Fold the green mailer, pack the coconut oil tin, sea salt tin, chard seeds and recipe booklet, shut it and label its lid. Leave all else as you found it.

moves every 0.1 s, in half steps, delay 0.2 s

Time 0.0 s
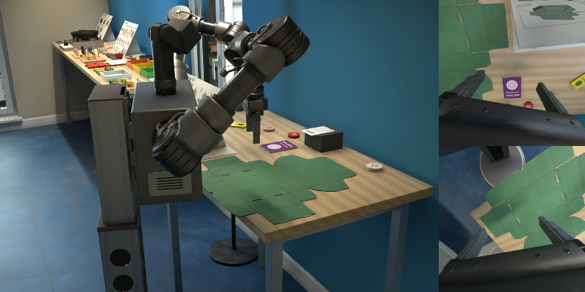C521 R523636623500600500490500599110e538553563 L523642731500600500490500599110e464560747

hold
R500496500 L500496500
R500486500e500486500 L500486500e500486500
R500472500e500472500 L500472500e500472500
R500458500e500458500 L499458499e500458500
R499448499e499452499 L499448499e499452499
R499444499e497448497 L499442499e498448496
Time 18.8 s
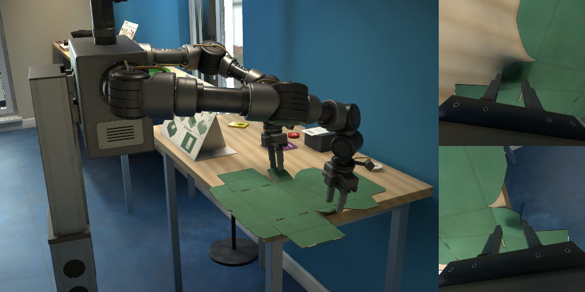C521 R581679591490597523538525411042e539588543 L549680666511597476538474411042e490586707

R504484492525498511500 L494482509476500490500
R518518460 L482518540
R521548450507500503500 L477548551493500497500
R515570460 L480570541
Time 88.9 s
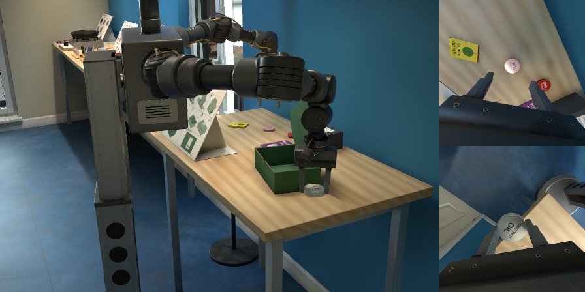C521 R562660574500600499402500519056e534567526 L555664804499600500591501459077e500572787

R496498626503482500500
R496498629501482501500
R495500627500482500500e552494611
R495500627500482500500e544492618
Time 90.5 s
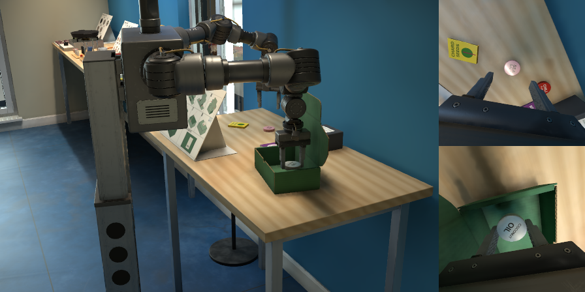C521 R559679650500600500402500481056e556581596 L556664804500600500591500459077e500572787

R499552499
R500528500
hold
hold
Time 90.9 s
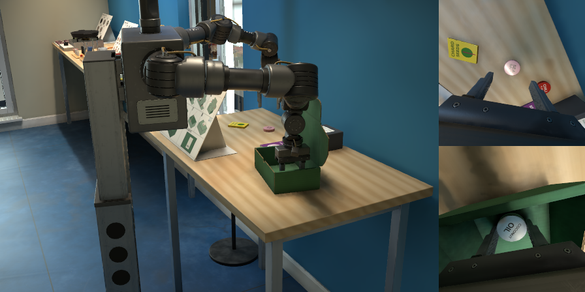C521 R559689650500600500402500482056e555589598 L556664804500600500591500459077e500572787

R500502497
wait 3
L501498499
hold
hold
L501500499
hold
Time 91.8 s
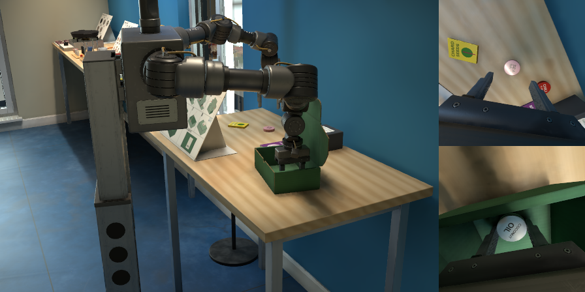C521 R559689650500600500402500482056e555589598 L556664804500600500591500459077e500572787

hold
R500502497500500500520 L500520497500482500500
L499542496500464500500
L499566493500444500500
R500496500 L499576493499436499500
R500478500 L499582493499440499500
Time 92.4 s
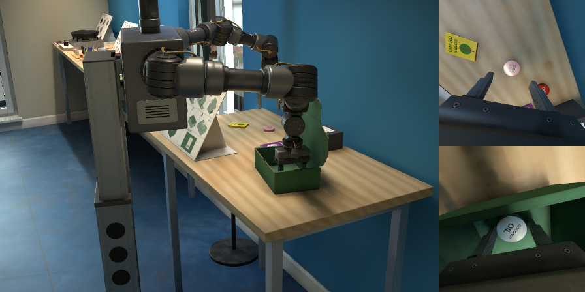C521 R559690650500600500402500482076e555589598 L556669803500600500596500473077e501578787

R500456500 L499578496500456500500
R500428500 L499568496500474500500
R500414500 L500554497
R500406500 L500532500
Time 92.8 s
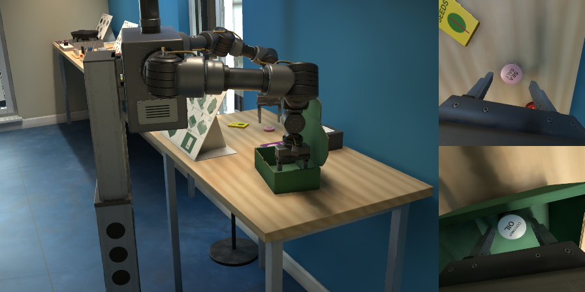C521 R559684650500600500402500482076e556584596 L556685802500600500600500508077e503589784

R499408501e500424494
R500424500e497426497
R500442500e496442501
R499468499e497470497
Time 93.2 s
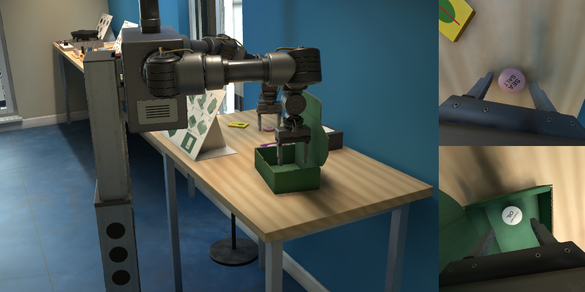C521 R559667650500600500402501482076e556570595 L556690802500600499599500511077e504592783

hold
hold
hold
hold
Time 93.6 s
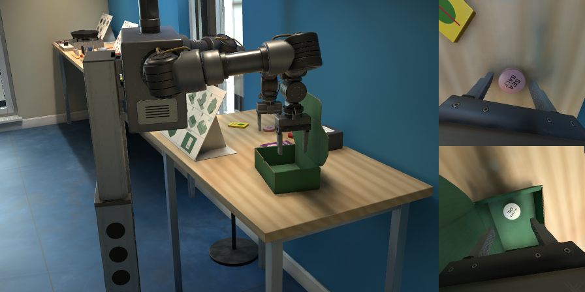C521 R559661650500600500402500481076e555567594 L556690802500600499599500510077e504592783

hold
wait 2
R499502499
hold
hold
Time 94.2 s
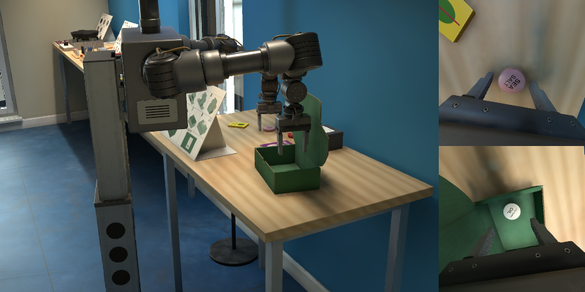C521 R559661650500600500402500481076e555567594 L556690802500600499599500510077e504592783

hold
R500492492500482500468 L499500499500500500460
R499484482500462500500 L499494499500500500460
R499474470500442500500 L500468500500500500460
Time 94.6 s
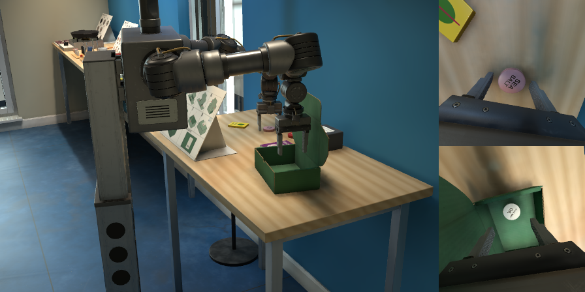C521 R559661649500600500402500478076e555567594 L556690802500600499599500510077e504592783

R495472463500430500500 L500436500500500500460
R497468459500424500500 L500402500500500500460
R497468459500422500500e492458463 L497382494500500500460
R498466460500422500500e491456464 L496380476500500500465
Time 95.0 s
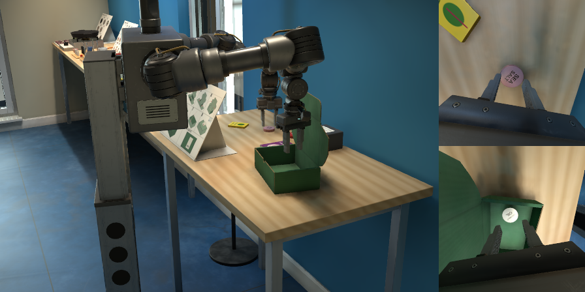C521 R558656643500600500421500439044e555561588 L556680802500600499599500510034e502585786

R497468459499422501500e489458463 L493394449e474428519
R497468459499422501500e489462463 L488434415501498501500e479442512
R499470459500422500500e488464462 L482472386e489466505
R505468462503420497500 L480494367499498501500e497478500
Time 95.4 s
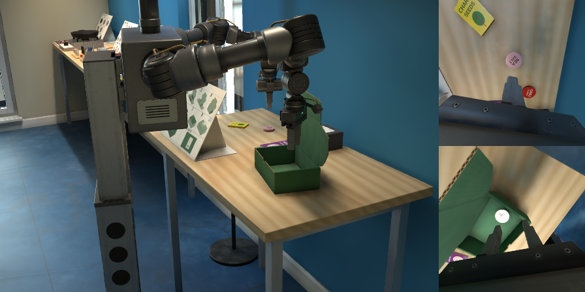C521 R558650635500600500462500408044e553553581 L555660794501600500599499511000e497572790

R511472465504420496500 L480500364499498501500e510480490
R518474469510420493500 L479500362499498501500e523484481
R526476475513422490500 L480500364499498501500e533494474
R533478479519424488500 L480500364499498501500e540498467
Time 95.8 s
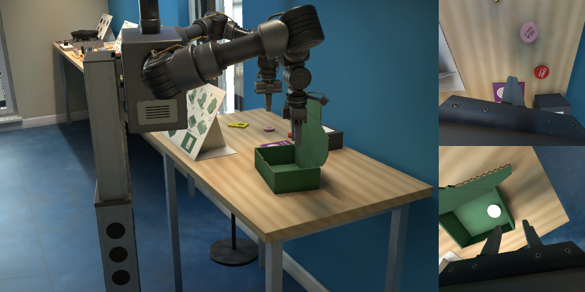C521 R560644629502600503514503401044e550547572 L551659768501600501599499512000e498568789

R540480487522426485500 L481502365499498501500
R543482490526428484500 L481502365e553488449
R545482492527428482500 L481500365497498500500e559482435
R547482491527426482500 L484498365
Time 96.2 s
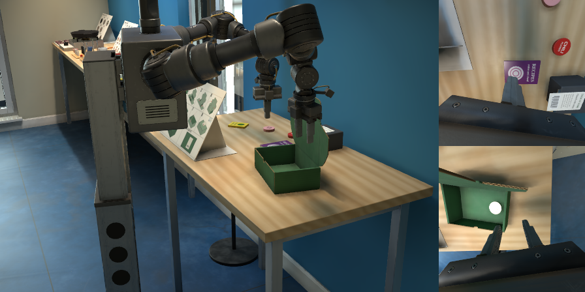C521 R567640626506598519560512421044e547547558 L547660743500600500599500513000e507567781

R547482491527426482500 L487498365500496500500
R544484491529428484500 L493500365
R544482494529428484500 L498500366499498501500
R543482492529430484500e493514479 L505500367499498501500e559502397
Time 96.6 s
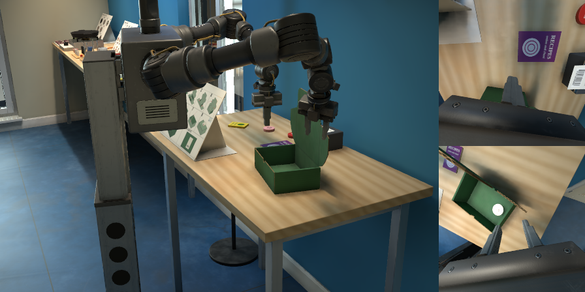C521 R575637624502592539591514461044e544551546 L544659717500600501599499515000e519566766

R540482492527432482500e500508494 L510500369e553500388
R531486492524442485500 L514500367500498500500e548492376
R524488493517456489500 L518500369e538484372
R513494496510474493500 L520500367499498499500e530488369
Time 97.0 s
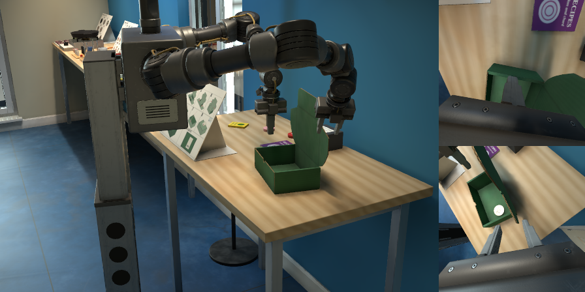C521 R583633622491584554600506506044e543553544 L546659691500600500599500517000e530566744

L522504373499498499500e521500377
L518526391
R499498501 L513554418
L508580456
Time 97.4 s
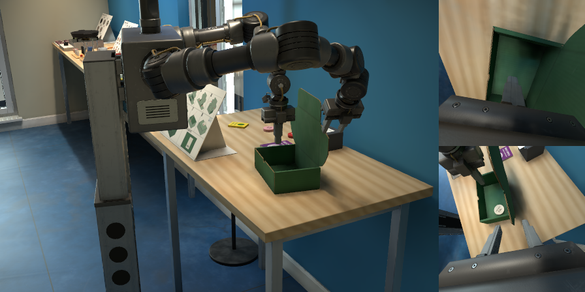C521 R585633622487582556598503518044e544554545 L550661666500600500598500518000e534566719

L505594485
L501596501
L499588504
L500572503
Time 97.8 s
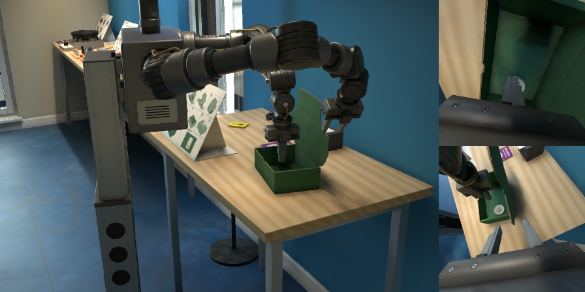C521 R585632622487582556598503518044e544554545 L551678660500600500598500518000e535579712

L500554500
L500532500
hold
hold
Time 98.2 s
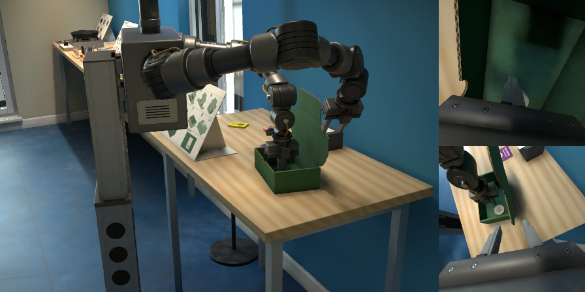C521 R585632622487582556598503518044e544554545 L551689661500600500598500518000e535588710

L499498501500498500500
hold
hold
hold
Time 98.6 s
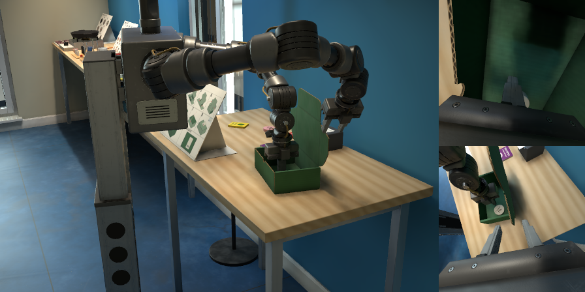C521 R585632622487582556598503518044e544554545 L551689661500600500598500519000e535588710

L500470500500500500540
L499436501500500500540
L500398500500500500540
L497384506500500500540
L495386527500502500540
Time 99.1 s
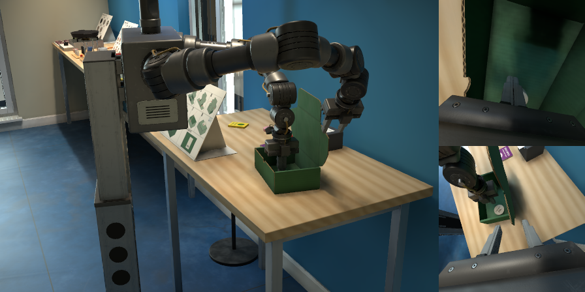C521 R585632622487582556598503518044e544554545 L551682661500600500598500519014e535581712

L490404556500502500534
L484444593e488452592
L481480618e482472611
L478502630500502503500e475488621
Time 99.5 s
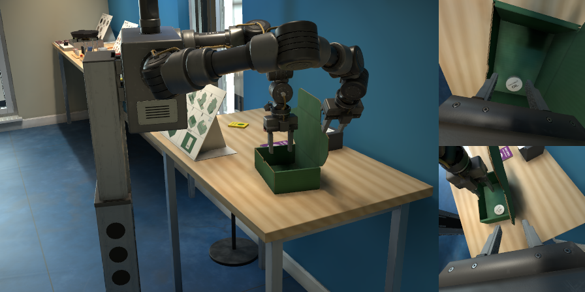C521 R585632621487582556598503518044e544554545 L550661667501600500598499518070e534567724

L478504633e468496620
L482504631e461496618
L485504631500502500500e452496615
L490506631500504500500
